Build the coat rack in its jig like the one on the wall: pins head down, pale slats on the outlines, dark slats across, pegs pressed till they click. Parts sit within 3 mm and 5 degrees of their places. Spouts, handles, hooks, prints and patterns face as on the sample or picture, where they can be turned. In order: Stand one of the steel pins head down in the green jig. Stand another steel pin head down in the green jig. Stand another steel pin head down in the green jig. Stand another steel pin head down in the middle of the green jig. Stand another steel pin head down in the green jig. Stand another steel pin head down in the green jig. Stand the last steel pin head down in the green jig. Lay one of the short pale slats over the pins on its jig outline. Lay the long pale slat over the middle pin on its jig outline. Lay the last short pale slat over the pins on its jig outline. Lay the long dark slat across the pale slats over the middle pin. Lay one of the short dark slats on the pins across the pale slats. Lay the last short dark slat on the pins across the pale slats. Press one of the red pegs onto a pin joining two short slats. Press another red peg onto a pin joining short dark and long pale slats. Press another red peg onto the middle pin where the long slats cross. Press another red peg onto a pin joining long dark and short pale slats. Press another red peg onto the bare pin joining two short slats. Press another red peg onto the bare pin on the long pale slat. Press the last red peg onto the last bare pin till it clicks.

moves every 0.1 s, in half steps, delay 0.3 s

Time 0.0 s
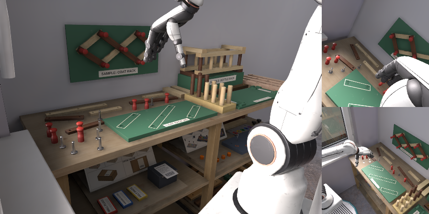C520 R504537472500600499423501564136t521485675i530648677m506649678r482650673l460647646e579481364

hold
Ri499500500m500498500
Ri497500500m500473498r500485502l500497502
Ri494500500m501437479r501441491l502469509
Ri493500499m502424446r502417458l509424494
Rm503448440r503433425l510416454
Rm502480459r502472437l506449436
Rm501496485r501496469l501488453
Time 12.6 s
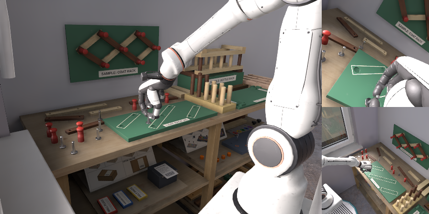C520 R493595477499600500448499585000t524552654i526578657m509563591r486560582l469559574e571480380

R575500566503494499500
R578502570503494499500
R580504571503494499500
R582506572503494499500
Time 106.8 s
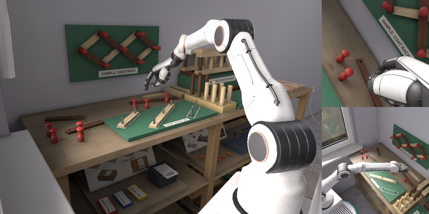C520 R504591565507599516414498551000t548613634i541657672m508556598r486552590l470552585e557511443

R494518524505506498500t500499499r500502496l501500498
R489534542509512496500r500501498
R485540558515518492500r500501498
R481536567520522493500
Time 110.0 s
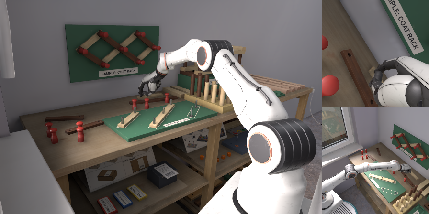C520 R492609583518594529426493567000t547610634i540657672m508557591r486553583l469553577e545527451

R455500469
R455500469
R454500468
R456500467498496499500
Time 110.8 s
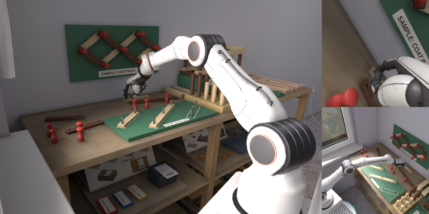C520 R471608570518594529426493567000t547610634i541657672m508557591r486553583l469553577e537523444

R479500463498482499500
R484500466498482499500
R489500469498482499500
R495500472498480499500
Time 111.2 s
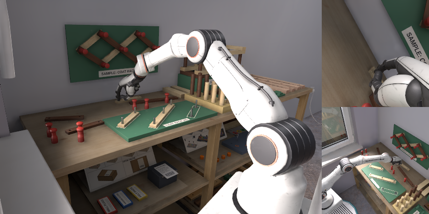C520 R464608562515594532420493559000t547610634i541656672m508557591r486553583l469553577e535519441

R496500473498480499500
R498500474498480499500
R500500475497480501500
R504500477497482501500i500498501
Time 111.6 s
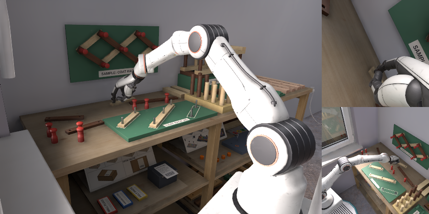C520 R460608555510594534412493547000t547610634i541656672m508557591r486553583l469553577e536515438

R505500478498482499500
R505500478498482499500
R507500479498482499500
R508500481498482499500i501499500
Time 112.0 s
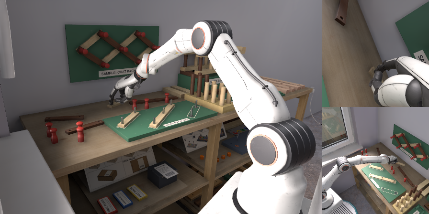C520 R459608550505594535406492534000t547610634i541655673m508557591r486553583l469553577e539513437

R508500481498480499500
R508500481499480497500
R510500482499482497500
R511500483498482499500
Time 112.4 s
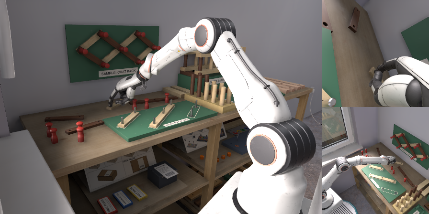C520 R460608546500594535403492521000t547610634i541655673m508557591r486553583l469553577e541511437

R513500484498482499500
R513500484499482497500i500499500
R512500486499480497500
R514500487498480499500
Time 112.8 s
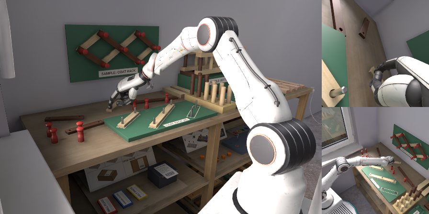C520 R461608542495594534401492507000t547610634i541656672m508557591r486553583l469553577e542510437

R514500487498482499500
R514500487498482499500
R513500489501482498500
R516500488501486498500i501499501
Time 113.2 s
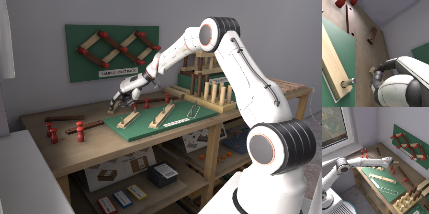C520 R463608539490594533401492492000t547610634i541656672m508557591r486553583l469553577e544511438

R515500485498490499500
R510500490
hold
hold
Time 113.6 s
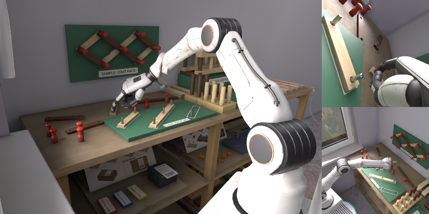C520 R466608536486594532402492480000t547610634i541657672m508557591r486553583l469553577e546511439

hold
R501486498
R501474498i500498501
R501476498i499500500
hold
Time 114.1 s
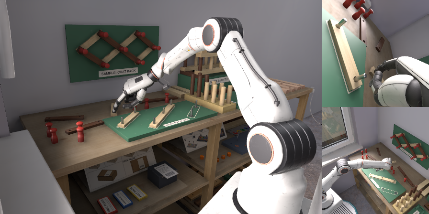C520 R467608535485594531403492478000t547610634i541656672m508557591r486553583l469553577e547511439

R500498500
hold
hold
hold
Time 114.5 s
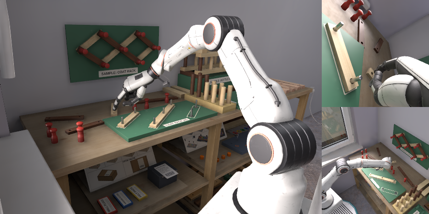C520 R467605535486594531403492478000t547610634i541655673m508557591r486553583l469553577e547510438

R496484498
R493472496
R481466494
R468470492
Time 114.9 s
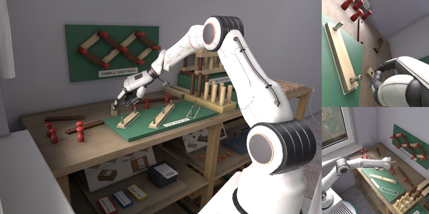C520 R467605535486594531403493478000t547610634i541655673m508557591r486553583l469553577e547510438

R465484492
R472496494
R485502494
hold
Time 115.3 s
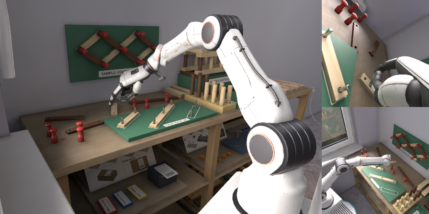C520 R462598534486594531403493478000t547610634i541655673m508557591r486553583l469553577e545509437

R503498499
hold
hold
hold
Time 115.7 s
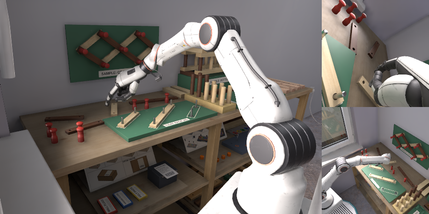C520 R459599533486594531403493478000t547610634i541655673m508557591r486553583l469553577e544510437

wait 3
Rt499498504i499500500
Rt498479522i494499501m500501503r500500501
Rt491445541i488496503m501502507r500500502l500501502
Rt485406539i488494504m501502510r500502506l501500502
Rt481401518i490494503m501501508r500502506l501502505
Rt483434500i492496501m500503507r500501504l501501504
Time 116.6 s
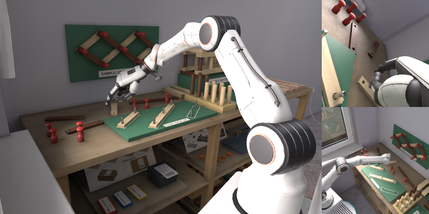C520 R459599534486594531403493478000t546605642i538655673m508557591r486553583l469553577e544510437

Rt490467494m500503505r500500502
Ri498500500r500501502l500500502
Rl500501502
R499496497t499507501i500497501r500502503
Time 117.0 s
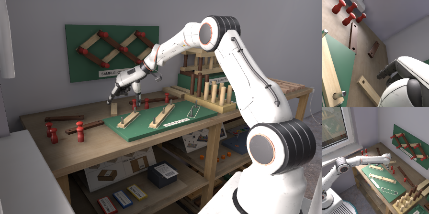C520 R459599534486594531403493478087t526496678i523649676m509560602r486555590l470554582e544510437

R490494492496500498500t500511501i500491502
R478490486491500495500t500513501i500489502
R469492481485502494500t500512500i500489501
R465494481479502493500t500512500i500489500
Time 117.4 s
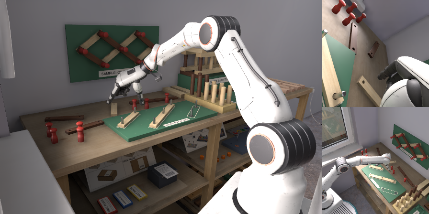C520 R459599534486594531403493478097t522486676i521648676m509562605r486556592l469555584e544510437

R465500481477502492500t500512500i500490500
R468510483477502492500t500513500i500490500
R474522488477502492500t500511500i500490500
R483530493479504493500t500509499i500490500
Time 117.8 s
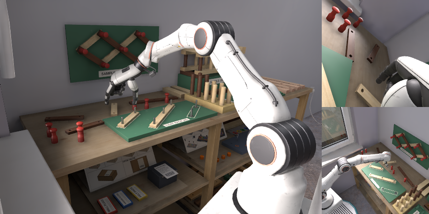C520 R453598530490597521402495479072t522504677i521632679m509562606r486557594l470555584e540515439

R489532494484502496500t500508493i500490497
R493526496490502497500t500509486i500489490
R497514496i501488481
Rt500503492i502489482
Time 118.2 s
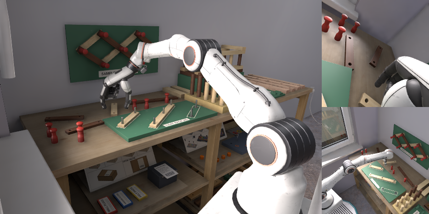C520 R448602526497600504402498482051t522518676i521619678m509562606r486557594l470555584e533529446

R501496498t502506491i502491490
Rt502509492i501497497
Rt501505495i500498500 B501499500
Ri500499500 B507495500
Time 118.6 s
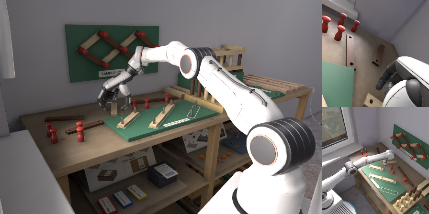C520 R447606525499600499401499483033t522528663i523601659m509562606r486557594l470555584e532534448

B517489500
Rt500501500 B524484500
Rt500502500 B521486500
hold
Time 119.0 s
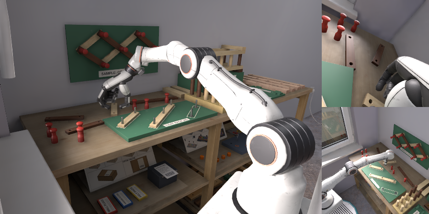C520 R447606526499600500401499483024t524535655i524597657m509562606r486557594l470555584e532534449

hold
hold
hold
hold
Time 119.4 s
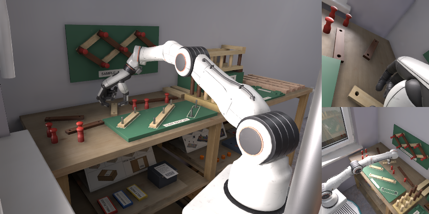C520 R444607536499600499402499483022t524536655i524597657m509562606r486557594l470555584e529534458

hold
hold
R503512495
R504526493
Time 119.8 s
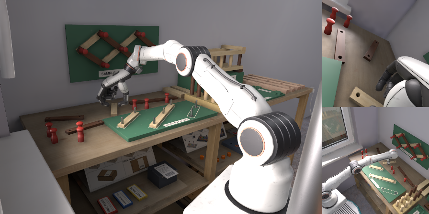C520 R444606535499600499402499483022t524536655i524597657m509562606r486557594l470555584e529534458

R503532495
R501528498
R501524498
R501518498
